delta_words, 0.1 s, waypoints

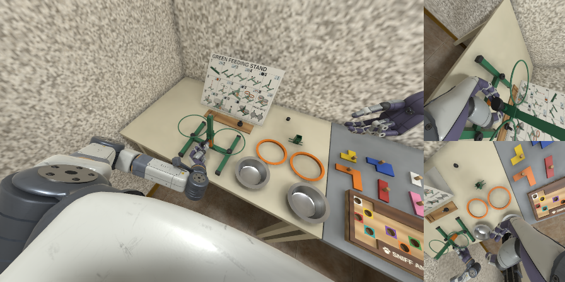R 414 308 299, -94 34 7, 34 94 -3, 32, tips 15 23 124, 24 70 126, 7 70 125, -10 40 66, -21 39 60. L -36 548 378, 45 1 89, 61 -73 -30, 27, tips 15 -25 124, 24 -68 125, 6 -66 125, -10 -43 56, -22 -42 51. Base. Head 24 54. Camera 1493, 0 81 59, 100 0 0

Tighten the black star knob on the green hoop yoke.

R right 0 open 1t500500500i500501500r500500500l500500500 L right 0 tipaway 0 open 7t500504500i500496500m500496500r500500500l501501501 B500500500 E498500
